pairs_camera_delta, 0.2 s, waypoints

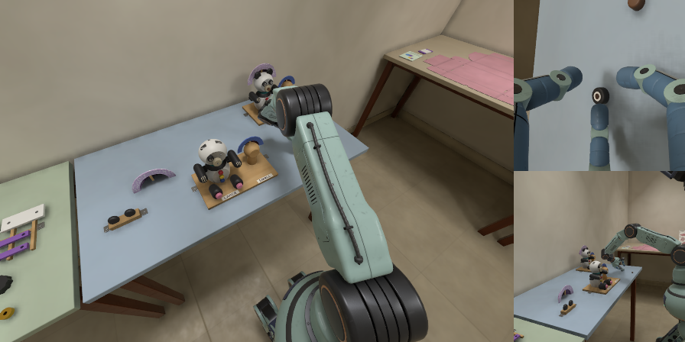R 246 -128 900, 79 37 49, -62 50 61, 36, tips 0 -26 147, 22 13 147, -23 13 146. Base. Head -31 52. Camera 675, 0 -62 -79

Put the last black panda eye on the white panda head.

position x=+5 y=-4 z=+6 rotation rx=+0.0 ry=+0.4 rz=-0.3 grip=+1 index index_x=+1 index_y=+1 index_z=+0 middle middle_x=+0 middle_y=+0 middle_z=+0 | base forward=+0 left=+0 turn_left=+0.0 | head pan=+0.1 tilt=+0.0
